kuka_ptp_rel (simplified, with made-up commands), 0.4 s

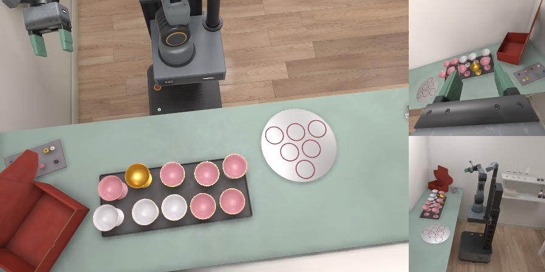R joints 82 -10 105 69 84 96, 282 -305 491, 93 5 -36, 0 -99 -15, 65. Torso joints 472. Base. Camera 741 37 1165, -26 3 -96, 11 99 0

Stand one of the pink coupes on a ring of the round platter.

PTP_REL {A1 -14.59, A2 -13.01, A3 17.87, A4 7.34, A5 -20.20, A6 5.76}
GRIP(20.5)
